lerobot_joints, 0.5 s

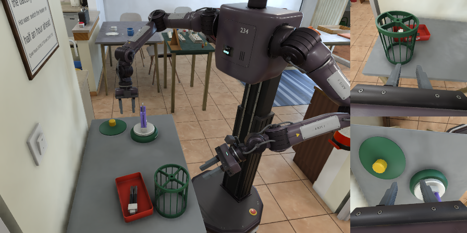R joints 78 68 -103 91 -54 6 37, 483 -343 101, 12 25 -96, -96 26 -6, 50. L joints -36 45 -6 122 -9 -19 -146, 424 207 109, 74 -34 -57, -42 -91 0, 34. Torso joints 844. Base. Camera 863 635 746, -48 -68 -55, -83 56 3
{"right_j1.pos": 78.4, "right_j2.pos": 67.7, "right_j3.pos": -103.4, "right_j4.pos": 90.5, "right_j5.pos": -53.6, "right_j6.pos": 6.1, "right_j7.pos": 37.1, "right_grip.pos": 46, "left_j1.pos": -35.7, "left_j2.pos": 45.0, "left_j3.pos": -6.5, "left_j4.pos": 122.1, "left_j5.pos": -9.5, "left_j6.pos": -19.0, "left_j7.pos": -145.8, "left_grip.pos": 30, "t1.pos": 843.8, "forward.pos": 0.0, "left.pos": 0.0, "turn_left.pos": 0.0}

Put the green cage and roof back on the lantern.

{"right_j1.pos": 81.8, "right_j2.pos": 44.1, "right_j3.pos": -110.3, "right_j4.pos": 59.7, "right_j5.pos": -64.0, "right_j6.pos": 7.7, "right_j7.pos": 26.4, "right_grip.pos": 46, "left_j1.pos": -36.2, "left_j2.pos": 45.0, "left_j3.pos": -6.3, "left_j4.pos": 122.4, "left_j5.pos": -9.2, "left_j6.pos": -18.9, "left_j7.pos": -146.1, "left_grip.pos": 30, "t1.pos": 844.2, "forward.pos": 0.0, "left.pos": 0.0, "turn_left.pos": 0.0}
